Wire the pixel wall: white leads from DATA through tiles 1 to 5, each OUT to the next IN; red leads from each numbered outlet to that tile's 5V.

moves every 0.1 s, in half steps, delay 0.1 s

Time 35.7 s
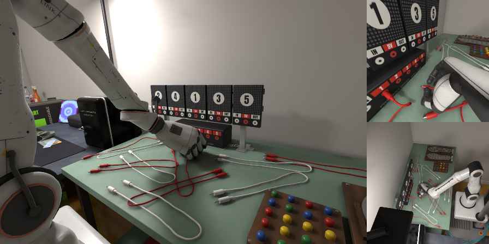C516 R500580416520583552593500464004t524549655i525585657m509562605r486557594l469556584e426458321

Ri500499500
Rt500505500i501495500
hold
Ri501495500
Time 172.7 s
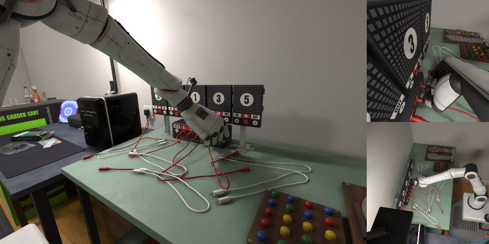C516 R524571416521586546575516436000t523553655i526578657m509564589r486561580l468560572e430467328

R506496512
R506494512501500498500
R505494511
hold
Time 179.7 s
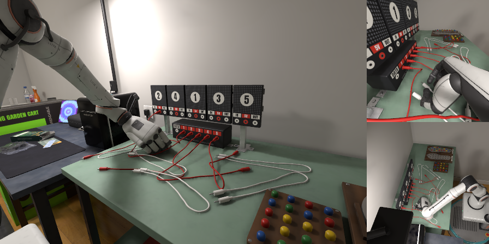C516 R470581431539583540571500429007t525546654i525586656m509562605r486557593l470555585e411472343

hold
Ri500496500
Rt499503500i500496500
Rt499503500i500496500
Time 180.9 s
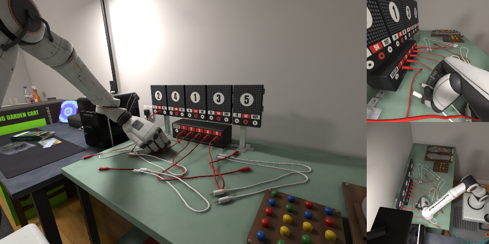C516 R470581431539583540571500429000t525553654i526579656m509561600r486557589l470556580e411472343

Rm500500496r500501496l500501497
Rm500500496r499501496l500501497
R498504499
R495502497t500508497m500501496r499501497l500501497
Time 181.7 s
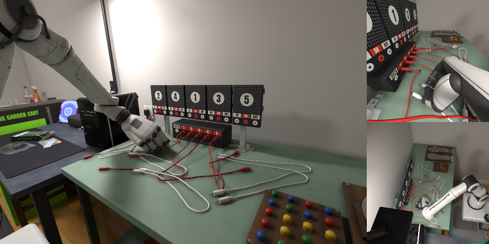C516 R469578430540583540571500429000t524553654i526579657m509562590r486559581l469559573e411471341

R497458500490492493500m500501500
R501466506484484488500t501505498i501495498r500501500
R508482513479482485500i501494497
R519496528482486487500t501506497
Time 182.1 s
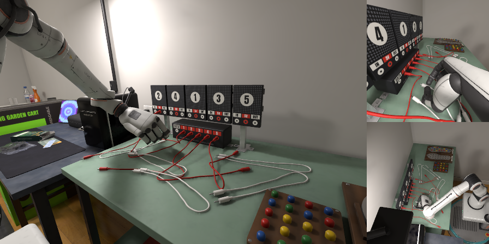C516 R470570430541584535576489436000t525553655i526579657m509564590r486560580l469560572e410469338

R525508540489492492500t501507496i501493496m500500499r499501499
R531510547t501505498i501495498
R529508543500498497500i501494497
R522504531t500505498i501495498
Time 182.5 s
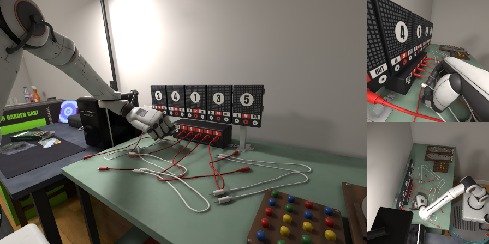C516 R476571438543585531579481441000t525553655i526579657m509564589r485561579l469560572e411474345

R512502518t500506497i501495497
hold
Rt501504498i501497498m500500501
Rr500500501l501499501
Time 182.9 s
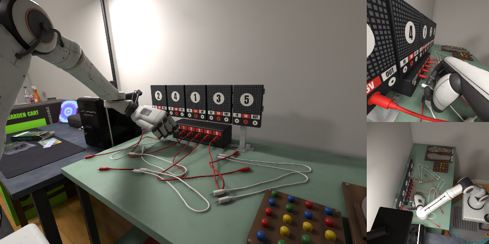C516 R479571441544584531579481442000t524553655i526579657m509564589r485561579l469560572e413476348

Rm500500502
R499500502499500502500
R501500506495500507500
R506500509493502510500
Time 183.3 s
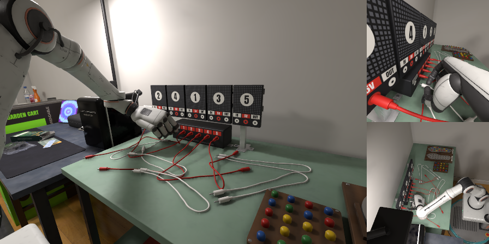C516 R479571441543585531579481442000t525553654i527579657m509564591r486561581l469559573e413476348

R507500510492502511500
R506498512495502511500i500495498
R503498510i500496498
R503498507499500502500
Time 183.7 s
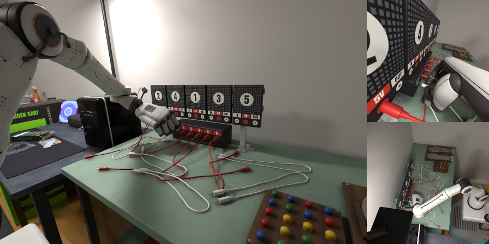C516 R480571443536589526580485441000t525553654i526579657m509564591r486561581l469559573e415478350

R499498504
R497496505
Rl501500501
Rr500500501
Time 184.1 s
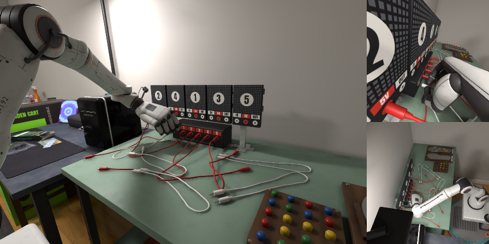C516 R480570444536590526580485442000t525553654i526579657m509564591r486561581l469559573e415479351

R500502500
R502504501
R502504501
hold
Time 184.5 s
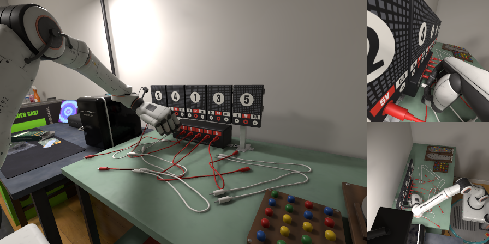C516 R481570444536590526580485442000t525553654i526579657m509564591r486561582l469559574e415479351

R499502502
R500500503
Rt500504498m500500501
R499500502t500505498i501495497m499500500r500500499l500500499
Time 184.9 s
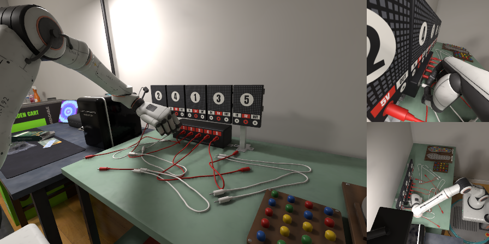C516 R481571445536590526580485442000t525553654i526579657m509564591r486561582l469559574e415479351

Rt500504498i501496498
hold
Rm501500500l501500500
hold
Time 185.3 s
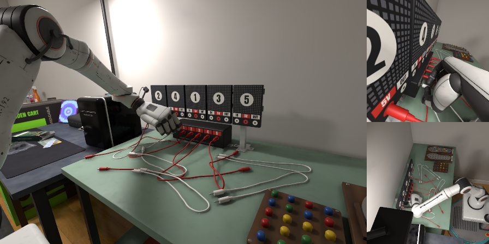C516 R481571445536590526580485442000t524552655i526579657m508564591r486560581l469559573e415479351

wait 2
Rt501507497i501493497m500499502r500500501l501499502
Rt502511495i502489494l501499501
R500500503t502513494i502487493m499500500r499500500
R501500506t502514494m500501498r500501498l500501499
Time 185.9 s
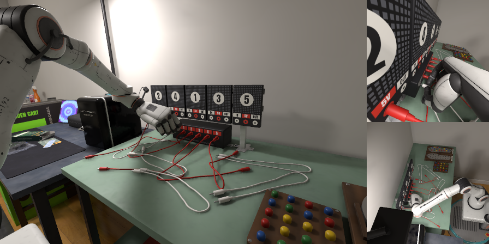C516 R481571445536590526580485442000t524553655i526578657m510563592r486560582l470558574e415479351

R503500510t502515493i503486492m500501497l500501498
R506500512t503518491i504483490r500501498
R507498515t504520489i504480488
R507498515t505523487i505478486
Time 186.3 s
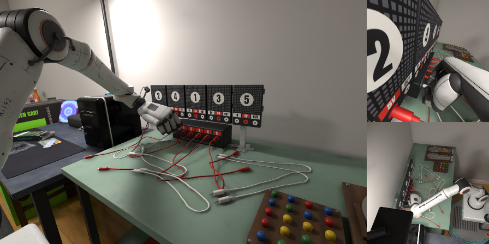C516 R482571446536590526580485441000t523553655i526579657m509564589r486561580l469559572e416480353

R505496513t505525486i505476484
R505498513t506527484i506473482
Ri506473481
hold
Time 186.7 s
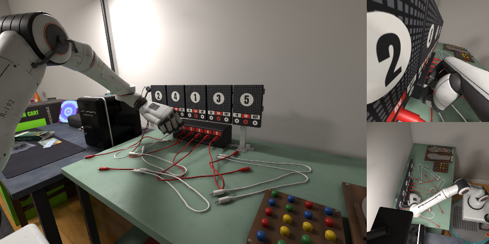C516 R483570448536590525580485441000t522554655i526579657m509564589r486561580l469559572e416481354

hold
hold
hold
hold
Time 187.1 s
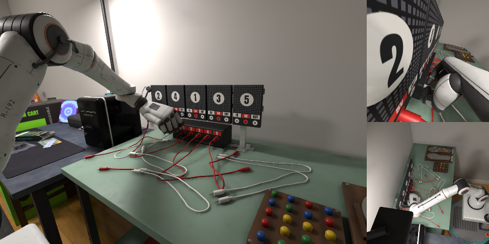C516 R484570448536590526580485441000t522554655i526579657m509564589r486561580l469559572e416482354

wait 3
R497498500t504514493i503485492
R498502499t499500500i500499500
Rt500499500i500501500
R497502500t500498500i499502500
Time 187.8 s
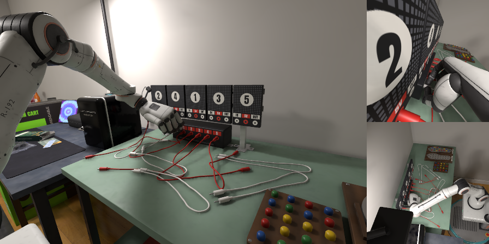C516 R484571448536590526580485441000t523553655i527578657m509564589r486561580l469559572e416481354

R496504499498500499500t500498500i499503500
R492504497496500495500t500497500i499503500
R492506494495500494500t500496500i500504500
R492506494494500491500t500498500i500503500m500499502r500499502l500499502
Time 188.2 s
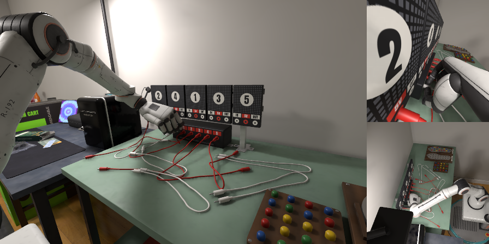C516 R483571448537589525579483442001t523551655i526581658m509564589r486561580l469559572e416481354

R492506494494500491500t501500500m500499505l501498503
R491504496494500491500m500499508r500500505l501496504
R493504495493500493500i500500499m500500509r500498505l501498506
R495504497495500494500t501500500m499500509r500499504
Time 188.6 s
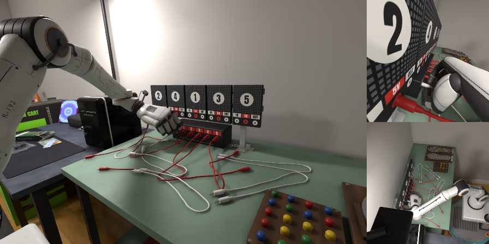C516 R482572446543588521578476443003t523549655i526584658m509562594r486560583l469557575e415483356

R496504499t501500500m499499507r500496506l501500504
Rr500497505
Rm500500503r500498505l501500502
R498500499l500500503
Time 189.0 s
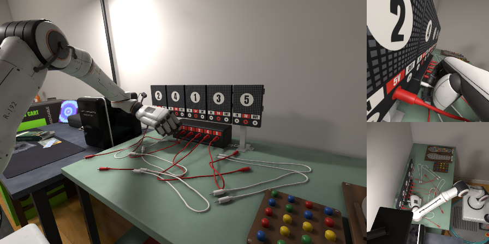C516 R482572445545587519578472443003t524549655i526584657m509562603r486557589l470555580e414484357

Rt500503500i500497500r500501503l500500503
Rt500505500i500495500
Ri500495500
Rt500499500i500499500
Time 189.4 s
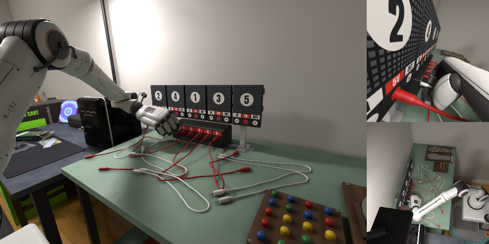C516 R482572445545587519578472443000t524551655i526583657m509562605r486557594l470555584e414484356

Rt502509495i502490495m500500498r500501498l501500499
Rt503519489i504481488m500499495r500500496l501501496
Rt504527484i505475483r500500496
Rm500500495r500500496l501501496
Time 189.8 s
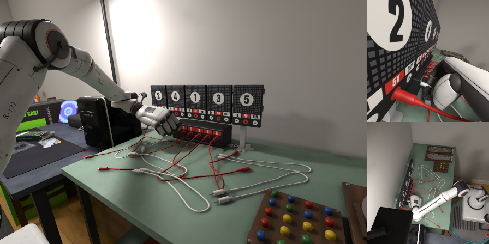C516 R482572445545587519578472443000t524553654i526580657m509562604r486557593l470555584e414484356

Rt504526486i505476485m500500495r500500496l501501497
Rr500500496l501501497
Ri505475484m500500496r499501496l500501497
R499500502t505524487i505476485m500500496r499501496l500501497
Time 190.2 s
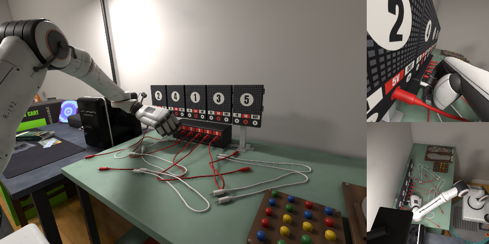C516 R482572445545587519578472443000t523556653i526579656m509561597r486557588l470557578e414483356

R499500504t506525486i506475484m500500496r500501496l500501497
R503498507m500501496r500501496l500501497
R506498512l500501497
R509496519m500502498r499502498
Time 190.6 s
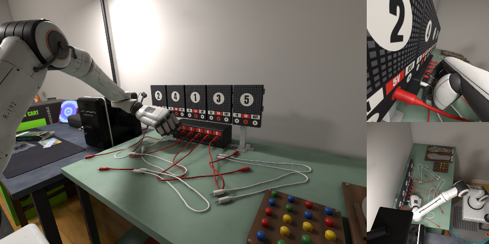C516 R482572445545587519578472443000t522556653i526579656m509561592r486558582l470558574e414484357

R509496521
R511496523
Rt509524486m500501499r500502499
hold
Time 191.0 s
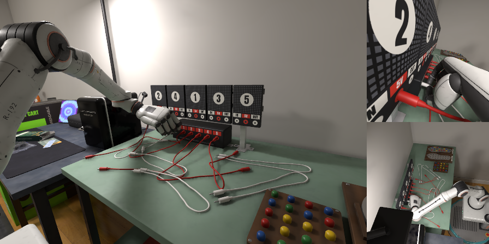C516 R482572446545587519577472443000t518556652i526580656m509563590r486560580l469559572e414485357

hold
R506500512
R503500507
R499500502
R496502499
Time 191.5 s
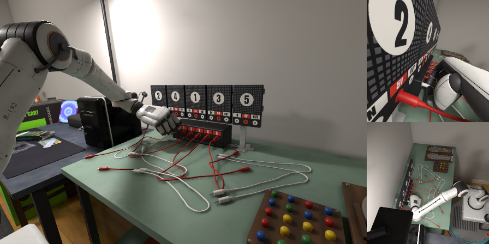C516 R482572446546587520577472443000t518556653i526579656m509564589r486561580l469559572e414484357

R500502503
R503500507
R504500508
hold
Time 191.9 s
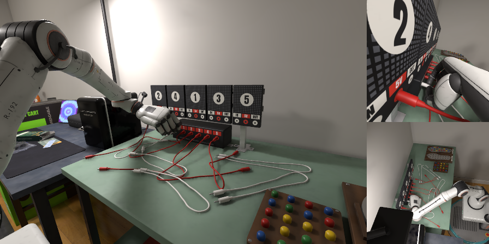C516 R482572446545587519577472443000t519556653i526579656m509564589r486561580l469559572e414484357

hold
Rt509522488i505477486m500499501r500500501l500500501
Rt507511494i502487493m500498507r500497504l501498505
Rt506498500i500500499m500501510r500499507l501497510
Rt505493502i499505501m500499513r500498508l501498507
Rt506493502i499506501
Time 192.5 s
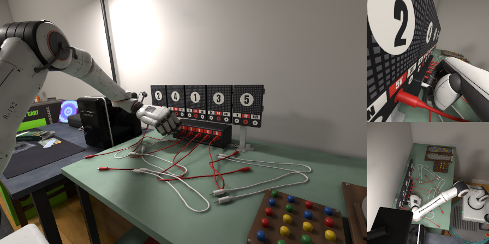C516 R482572446545587519577472443000t519555653i526579656m509562593r486559582l469558575e414484357

Rt504494502i499505501l500500502
Rt501498500i500501500m500500503r500500503l500500502
Rl500500502
Rt499501500r500500503l501500502
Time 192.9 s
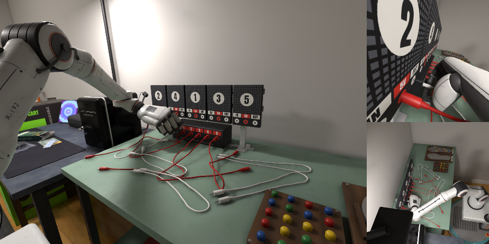C516 R483572447545587519578472443005t525547655i525586657m509562604r486558590l469556582e415485357

Rt499501500r500499502
Rr500499502l501499501
Rl500499501
R496498499
R492494494
R488488486
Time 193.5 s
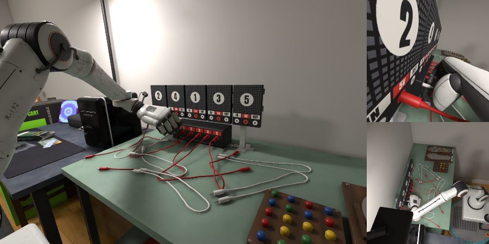C516 R483571447545587519578472443004t524548655i525585657m509562605r486557593l469555585e414484357

R482482477
R471478462
R458478448
R457482447
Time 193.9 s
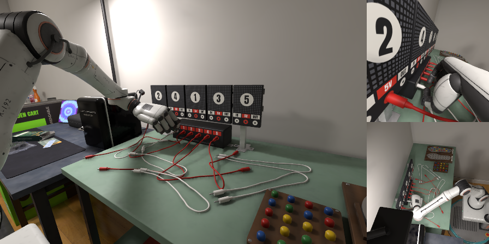C516 R480568443545587519578472443004t524548655i525585657m509562605r486557593l469555585e413479352

R465488456
R478494472
hold
hold
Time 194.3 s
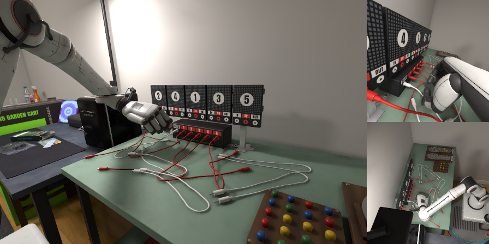C516 R472564433545587520578472443004t524548655i525585657m509562605r486557593l469555585e410473344

hold
hold
R484500488503496502500
R466498476508492506500
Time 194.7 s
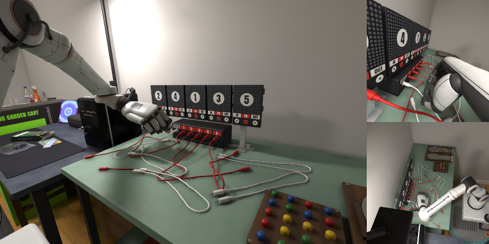C516 R472564432545587519578472443004t524548655i525585657m509562605r486557593l469555585e410473344

R448496460512488511500
R435498451514486515500
R429498444516484516500
R429498444516484516500
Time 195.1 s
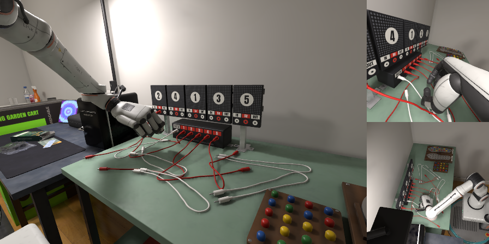C516 R464564426538588528583481447004t524548655i525585657m509562605r486557593l469555585e407465331

R428500449514484515500
R428502456512486514500
R427510475507492510500
R424518492501496506500
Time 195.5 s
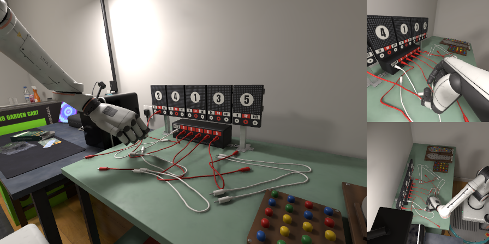C516 R446564414524587544590497457004t524548655i525585657m509562605r486557593l469555585e406459310

R422526506499498502500
R426526511
R437522512
R457516509
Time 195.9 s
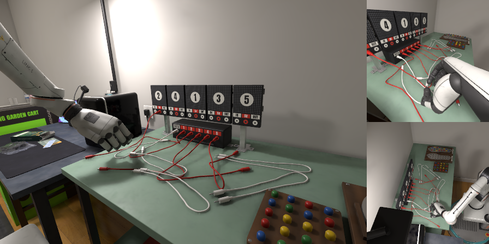C516 R429568414521586546591499459004t524548655i525585657m509562605r486557593l469555585e403459312

R478508506
R492504504
hold
hold
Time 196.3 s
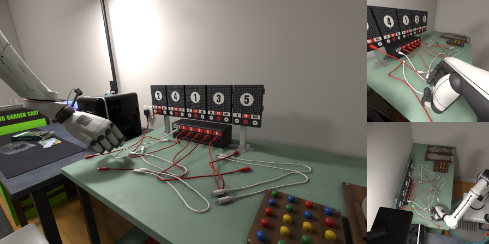C516 R424570415521586546591499459004t524548655i525585657m509562605r486557593l469555585e401460315

hold
hold
hold
R498504503
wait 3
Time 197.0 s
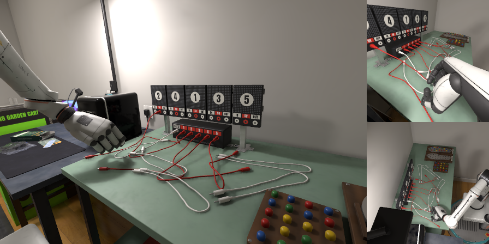C516 R424570415521587546591500459004t524548655i525585657m509562605r486557593l469555585e401460315

Ri503492502
hold
Ri502491502
Ri501491501
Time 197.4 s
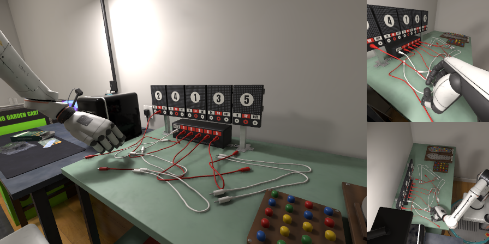C516 R424570415521587546591500459000t524548655i528578659m509562605r486557593l469555585e401460315

Ri501493501
Ri501497502
Ri500501504
Ri500503504
Ri500503504
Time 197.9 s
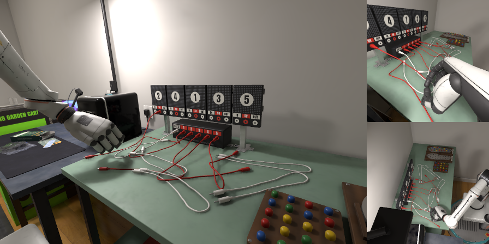C516 R424570415521587546591500459000t524549655i529572663m509562605r486557593l469555585e401460315

Ri500504504
Ri500504504
Ri500504504
Ri500504504
R497506500i500504504
R496512499i500505504
R494520498i500505503
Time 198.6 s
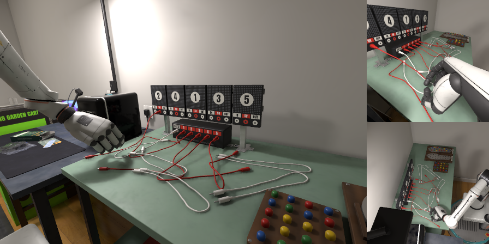C516 R424570415521586546591500459002t524549655i529581672m509562605r486557593l469555585e401460316

R492524497i500506503
R491524496499500502500i500505503
R489522492i501505503
R486516485
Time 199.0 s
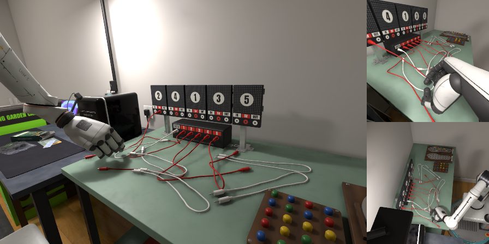C516 R422574414521587545591500459005t524548655i529588676m509562605r486557593l469555585e400461318

R481508479
R474504474i500501501
R473504473i499502501
R475504473i499502501
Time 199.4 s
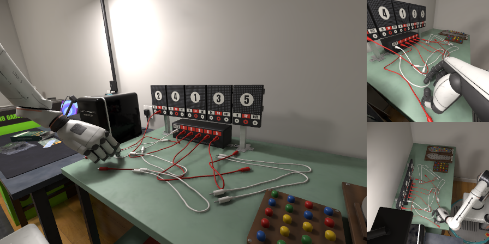C516 R419576410520587546591500459007t524548655i530591678m509562605r486557593l469555585e400460316

R475506473
R474506471i499500500
R474506471499500502500i498497498
R477506476i498492497
